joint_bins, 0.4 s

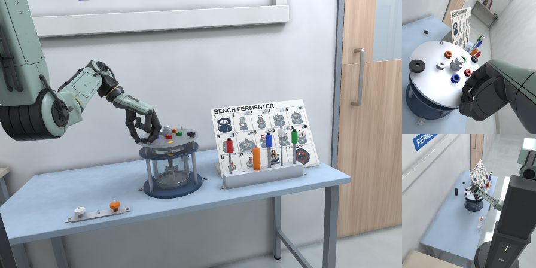R joints -78 1 108 -38 -103 76, 282 376 220, 0 0 -100, 99 -15 0, 26, tips 21 32 149, 32 75 150, 7 79 150, -14 52 68. Torso joints 824. Base. Camera 321 -535 439, 17 95 -24, 98 -20 -8

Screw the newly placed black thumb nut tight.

128 128 128 128 128 128 100 128 125 128 127 135 127 129 131 128 128 126 135 128 128 128 128
